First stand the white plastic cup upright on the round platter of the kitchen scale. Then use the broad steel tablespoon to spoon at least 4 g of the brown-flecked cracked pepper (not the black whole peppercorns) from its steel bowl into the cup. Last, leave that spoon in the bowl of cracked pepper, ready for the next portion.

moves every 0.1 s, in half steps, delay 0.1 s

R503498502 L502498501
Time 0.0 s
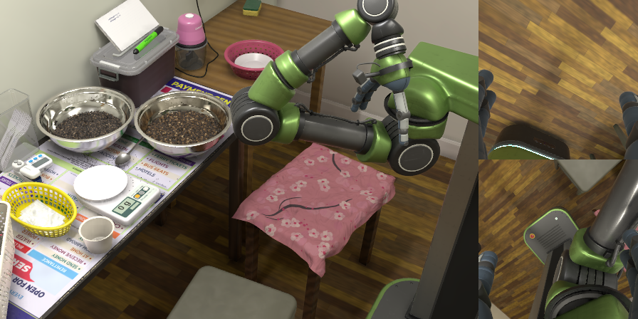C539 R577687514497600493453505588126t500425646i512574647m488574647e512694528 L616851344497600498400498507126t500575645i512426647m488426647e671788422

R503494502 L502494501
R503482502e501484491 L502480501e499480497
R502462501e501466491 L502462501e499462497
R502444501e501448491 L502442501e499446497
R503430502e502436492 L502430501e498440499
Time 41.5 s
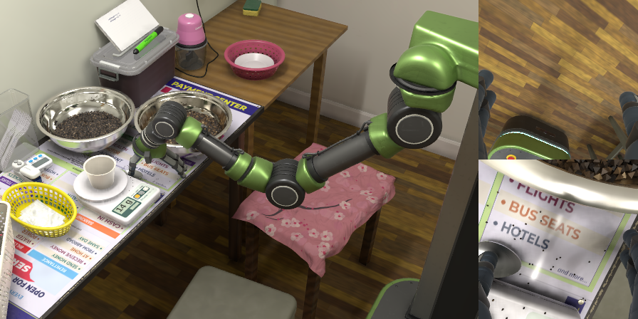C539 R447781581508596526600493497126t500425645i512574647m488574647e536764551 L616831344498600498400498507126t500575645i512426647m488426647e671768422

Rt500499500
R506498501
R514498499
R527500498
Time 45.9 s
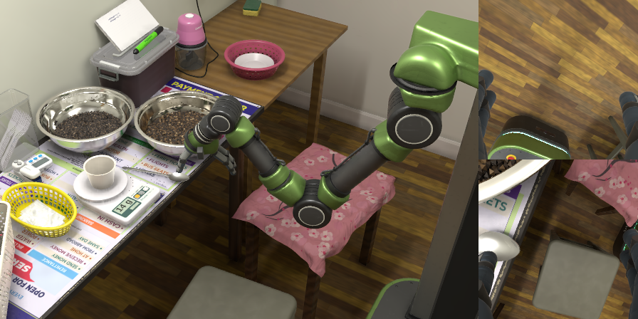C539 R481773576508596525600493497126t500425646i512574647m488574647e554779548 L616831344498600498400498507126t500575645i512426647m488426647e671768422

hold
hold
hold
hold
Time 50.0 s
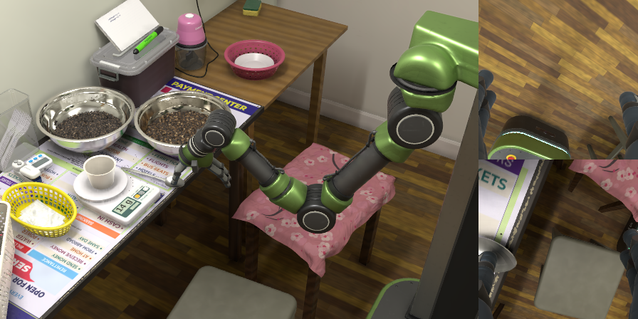C539 R478781571508596526600493497126t500425646i512574647m488574647e556781546 L616831344498600498400498507126t500575645i512426647m488426647e671768422

R501468498
R503460499
R503466499
hold
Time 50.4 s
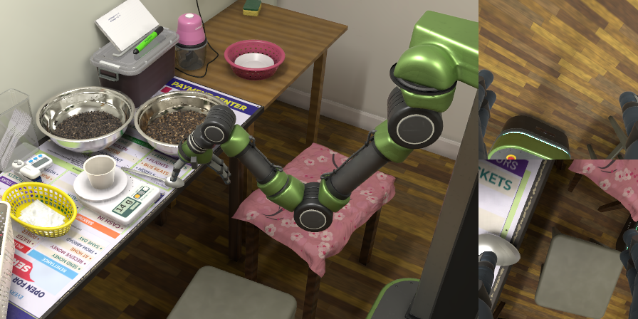C539 R478776571508596525600493497126t500425646i512574647m488574647e554779546 L616831344498600498400498507126t500575645i512426647m488426647e671768422

R502490501
hold
hold
hold
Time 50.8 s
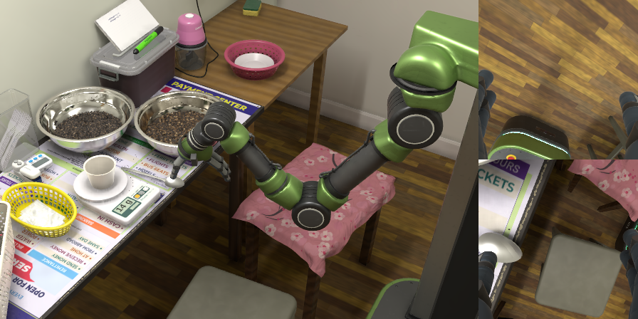C539 R478774571508596525600493497126t500425646i512574647m488574647e553778546 L616831344498600498400498507126t500575645i512426647m488426647e671768422

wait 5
L502498501
R503490499e501492498 L502490501e499488497
R503474499e501476498 L502474501e499474497
R502454501e498458499 L502454501e499456497
R502436501e496444500 L502436501e498446499
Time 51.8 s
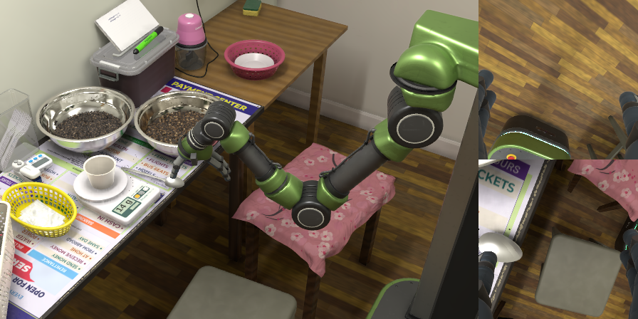C539 R478773571508596525600493497126t500425646i512574647m488574647e553776546 L616829344498600498400498507126t500575645i512426647m488426647e671765422

R502430501e493438500 L502430501e498440499
R502432501e496438500 L502432501e498440499
R502436501e498440499 L502438501e499440497
R502438501e498442499 L502440501e499440497
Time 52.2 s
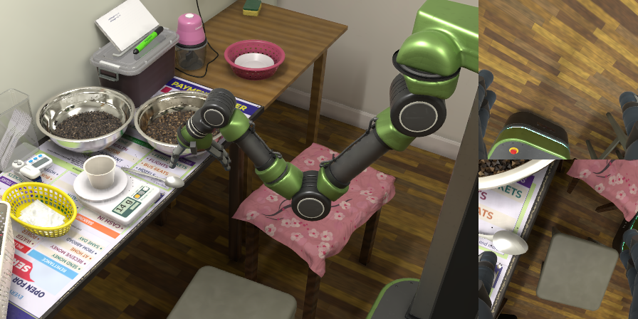C539 R478764571508596525600493497126t500425646i512574647m488574647e552768546 L616820344498600498400498507126t500575645i512426647m488426647e671758422

R503442499e501444498 L502444501e499440497
R503454499e508448498 L503454499e498438496
R503470499
hold
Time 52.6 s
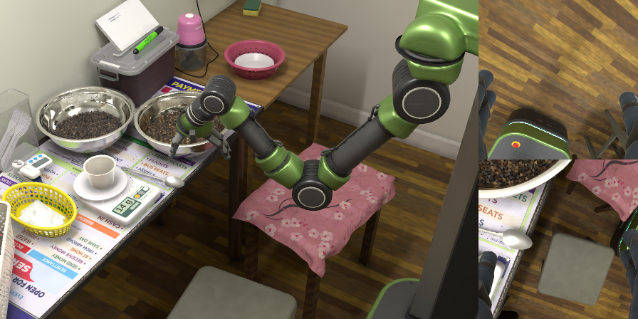C539 R478754571508596525600493497126t500425646i512574647m488574647e552758546 L616811344498600498400498507126t500575645i512426647m488426647e671747422

L502496501
hold
hold
R503498502
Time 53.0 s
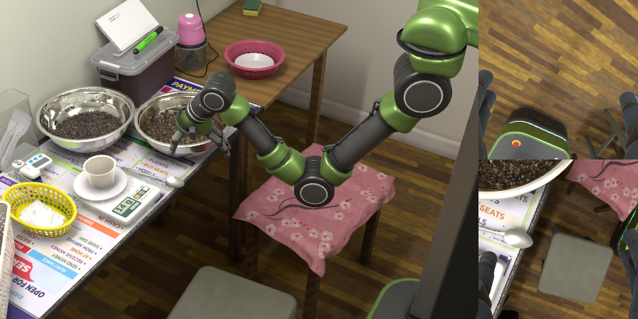C539 R478753571508596525600493497126t500425646i512574647m488574647e553757546 L616810344498600498400498507126t500575645i512426647m488426647e671747422

Rt500502500i500498500m500499500
R499500502500492500500t500510500i500490500m500490500
R495504501498484499500t500512500i500488500m500488500
R488510500494470499500t500511499i500490499m500489499
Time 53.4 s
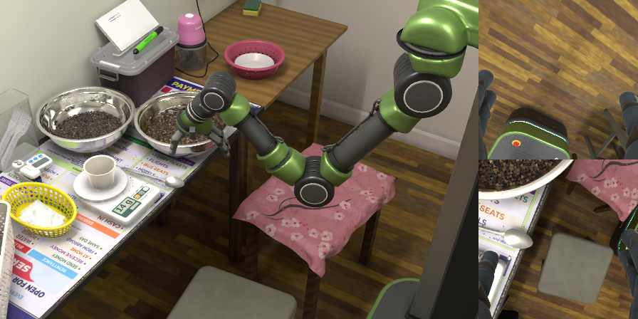C539 R478753571508596525600493497125t500428646i512570647m488570647e553757546 L616810344498600498400498507126t500575645i512426647m488426647e671747422

R482516499490460497500t500511499i500490499m500490499
R478520501490454497500t500511500i500489500m500489500
R477520500489450495500t500512500i500488500m500488500
R475520499488448497500t500513498i500488499m500487498
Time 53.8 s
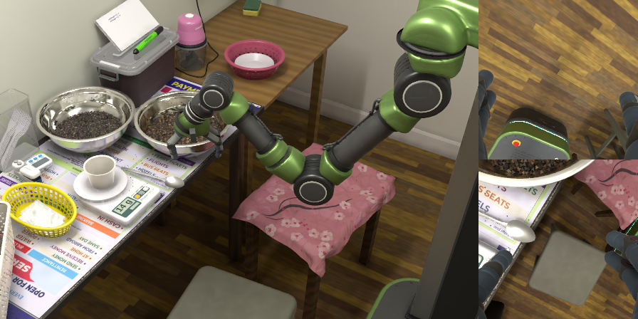C539 R475756571505597523598491516095t500444645i512556647m488555646e553757548 L616810344498600498400498507126t500575645i512426647m488426647e671747422

R475520499488448497500t500512494i500488495m500488494
R475520499488448497500t500513488i500488489m500487488
R476520502489448498500t500508493i500493495m500496498
R476520502489448498500t500504500i500497500m500498500
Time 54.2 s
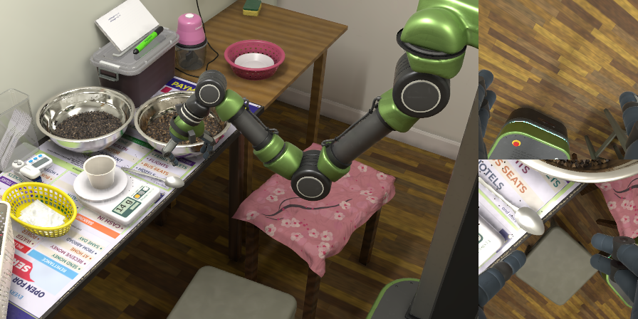C539 R470759570502598518590491543062t500460639i512539641m488538640e552756551 L616810344498600498400498507126t500575645i512426647m488426647e671747422

R477522500488448497500t500503495i500497494m500497494
R475522499488448497500t500501499i500499499m500499498
R475520499489448495500t500503498i500499499m500499499
R475522499489448495500t500501497i500499496m500499496
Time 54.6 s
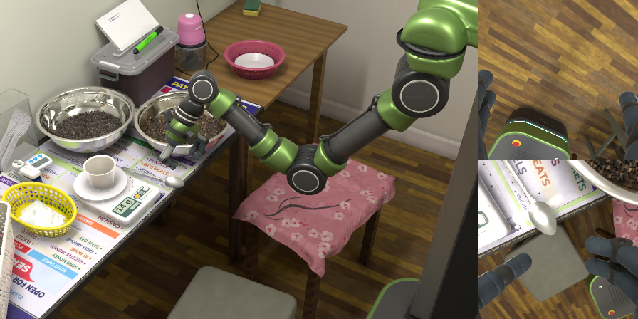C539 R466764570499599512572493569053t500465635i512535637m488535637e548753555 L616810344498600498400498507126t500575645i512426647m488426647e671747422

R474520501489448495500t500501499i500499498m500498498
R476522502488448497500t500502499i500498499m500498499
R474520501489448498500t500498500i500501500m500501500
R478526498489452498500t500501499i500499499m500499499
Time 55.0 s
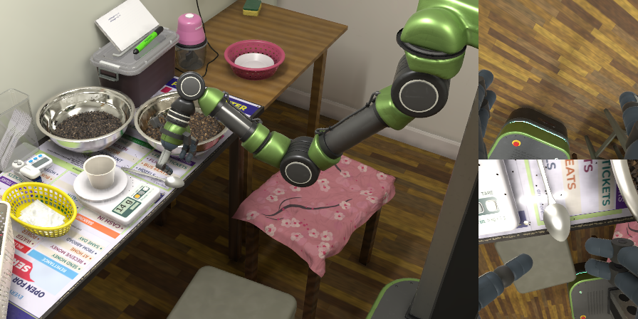C539 R462767570499600506552495585050t500467633i512534635m488533635e545749557 L615810344498600498400498507126t500575645i512426647m488426647e671747422

R478530498489456498500t500502499i500498499m500498499
R485540498492468498500t500503499
R491546499496480500500t500502499
R497548501498490499500t500497500i500502500m500502500
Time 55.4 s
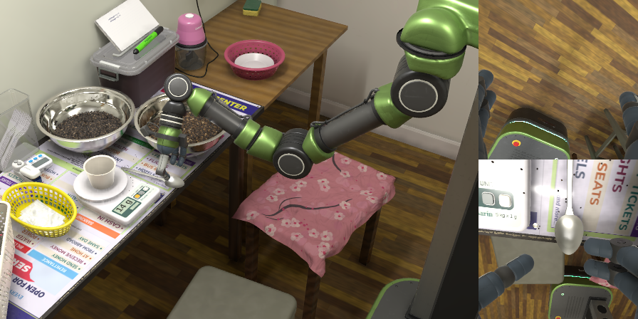C539 R458772569500600501530500595047t500468632i512532634m488532634e540745559 L615810344498600498400498507126t500575645i512426647m488426647e671747422

R501546503t500499499i500500499m500500499
R502540508500498500500t500501499i500499499m500499499
R504536512
R504526512t500498500i500501499m500501499
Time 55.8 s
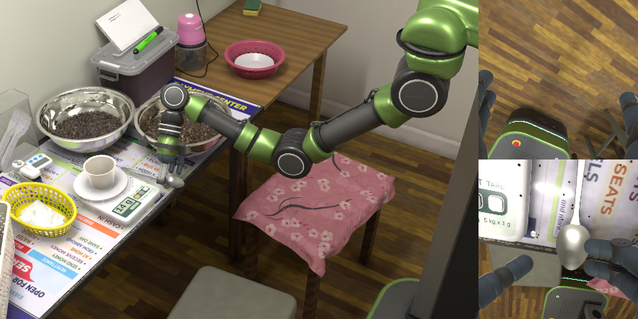C539 R457779569500600500526500597047t500468631i512532634m488532633e541745559 L616810344498600498400498507126t500575645i512426647m488426647e671747422

Ri500501499
hold
hold
hold
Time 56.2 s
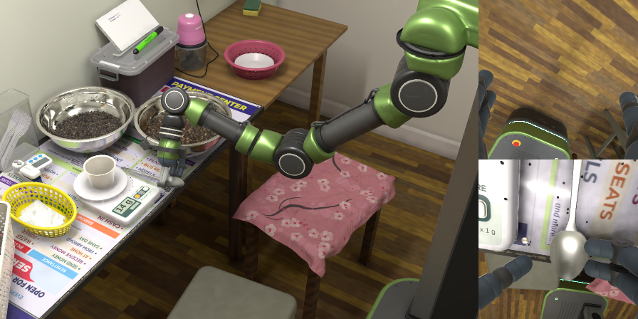C539 R458783571500600500525500597049t500466631i512532633m488532632e542746560 L616810344498600498400498507126t500575645i512426647m488426647e671747422

hold
hold
hold
hold
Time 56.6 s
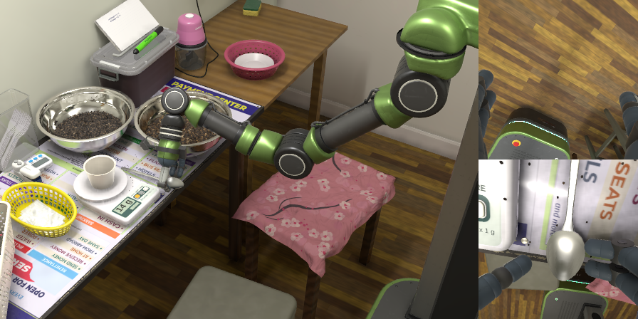C539 R458783571500600500525500597050t500466631i512533632m488533632e542746560 L616810344498600498400498507126t500575645i512426647m488426647e671747422

hold
R502500504500502500500
R503502507503504499500
R504506509504508500500
R503508511
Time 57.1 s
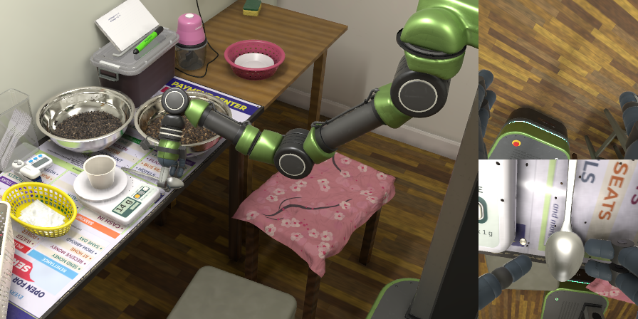C539 R458783571500600500527499596050t500466631i512533632m488533632e542746560 L616810344498600498400498507126t500575645i512426647m488426647e671747422

R501510510503506499500
R500510507
R500510504
R501510503
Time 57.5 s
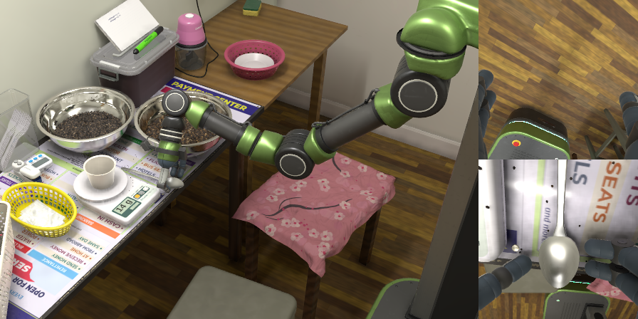C539 R458785573501600502530498595050t500466631i512533632m488533632e542746560 L616810344498600498400498507126t500575645i512426647m488426647e671747422

R502510501
R502498501
hold
hold
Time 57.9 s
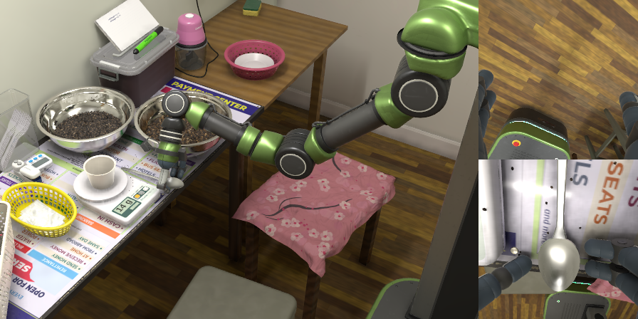C539 R458786573501600502530498595049t500466631i512533632m488533632e542746560 L616810344497600498400498507126t500575645i512426647m488426647e671747422

hold
hold
hold
hold
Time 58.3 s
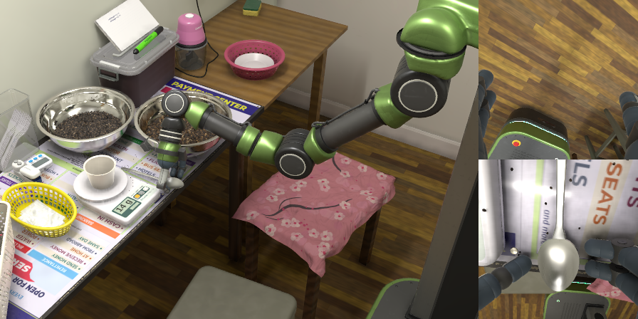C539 R457786573501600502530498595050t500466631i512533632m488533632e542746560 L615810344498600498400498507126t500575645i512426647m488426647e671747422

Rt500504498i500497498m500496498
R504498500t500505498i500496498
Rt500504499m500496499
Rt500505500i500495500m500495500
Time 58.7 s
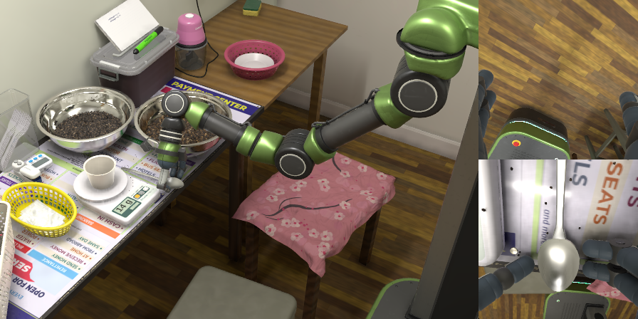C539 R458786573501600502530498595042t500470629i512529631m488529631e542746560 L615810344498600498400498507126t500575645i512426647m488426647e671747422

Rt500505500i500495500m500495500
Rt500505500i500495500m500495500
Rt500505500i500495500m500495500
Rt500499500i500495500m500501500
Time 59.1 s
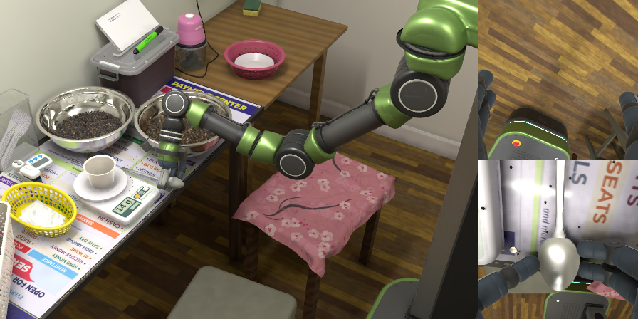C539 R458786573501600502530498595033t500474630i512525631m488525631e542747560 L616810344498600498400498507126t500575645i512426647m488426647e671747422

Rt500502499i500499499m500499499
R502500501t500505497i500498498m500497498
Rt500508496i500497498m500495498
Rt500505498
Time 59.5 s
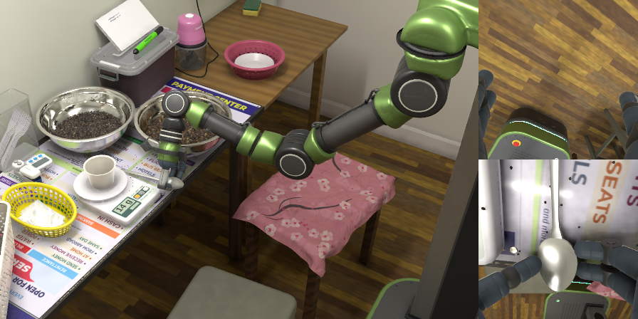C539 R458786573501600502530498595028t500477628i512522630m488523630e542746560 L616810344498600498400498507126t500575645i512426647m488426647e671747422

Rt500504499i500496500m500496500
R503498499t500504499i500496499
R503500499m500497500
Rt500504499i500496499m500497499
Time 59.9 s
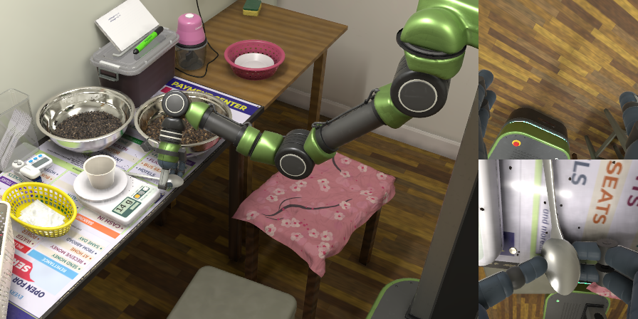C539 R458786573501600502530498595020t500482627i512519629m488519629e542747560 L616810344498600498400498507126t500575645i512426647m488426647e671747422

R502502501m500497500
R502502501t500503500i500497500m500497500
R502502501t500503500i500497500m500497500
Rt500503499i500497500m500497499
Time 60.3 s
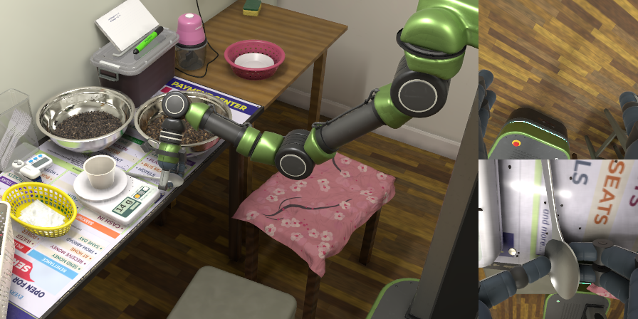C539 R458787573501600502530498595014t500485627i512516629m488516629e542747560 L615810344498600498400498507126t500575645i512426647m488426647e671747422

R502500501t500503499i500497500m500497499
R502500501t500503499i500497499m500497499
R502502501t500503500i500497500m500497500
hold
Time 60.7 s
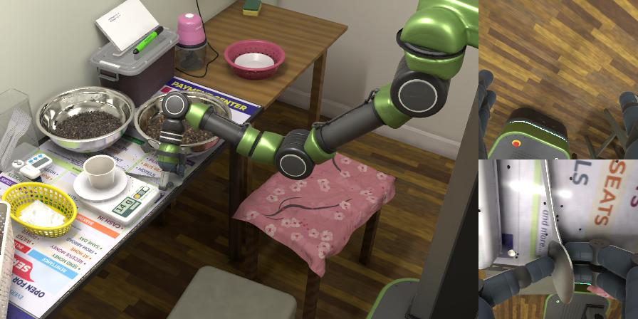C539 R458787573501600502530498595007t500488626i512513628m488513628e542747560 L616810344498600498400498507126t500575645i512426647m488426647e671747422

R503502499t500503500i500498500m500498500
Ri500497500m500497500
Rt500503500
R502500501m500497500
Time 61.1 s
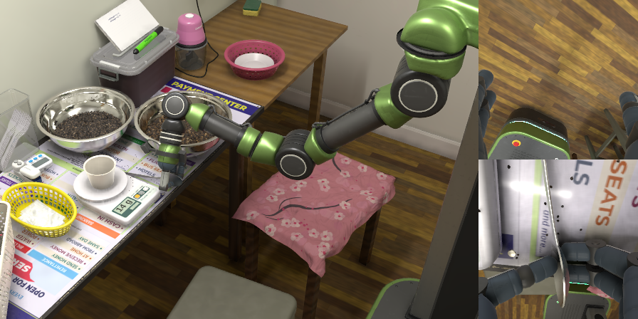C539 R458787573501600502530498595001t500491626i512510628m488510628e542747560 L616810344497600498400498507126t500575645i512426647m488426647e671747422

Rt500502500i500498500
Rt500502500i500497500m500497500
Rt500502500
Rt500503499
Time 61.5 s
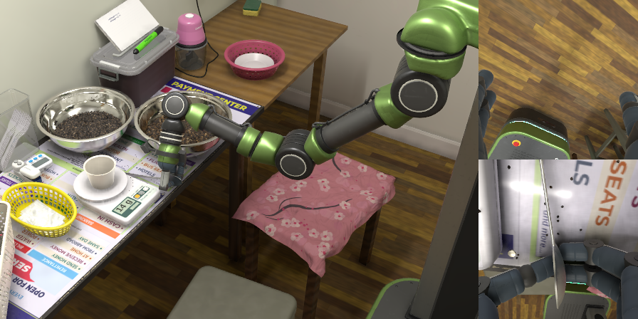C539 R458787573501600502530498595000t500492626i512508629m488508629e542747560 L616810344498600498400498507126t500575645i512426647m488426647e671747422

Ri500497499m500497499
Rt500503499
hold
Rt500503499
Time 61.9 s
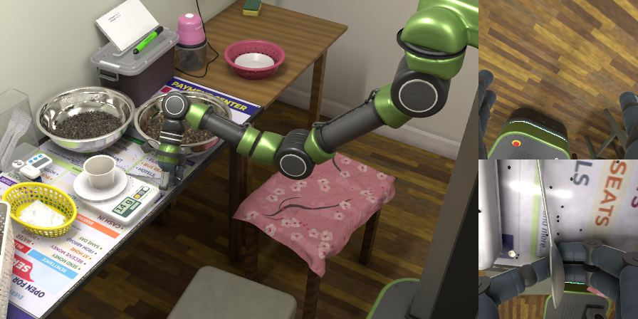C539 R458787573501600502530498595000t500493626i512508629m488507629e542747560 L616810344498600498400498507126t500575645i512426647m488426647e671747422

hold
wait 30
R502496501
R501488498498504503500t500504499i500496499m500497499
R499480495499506506500t500504498
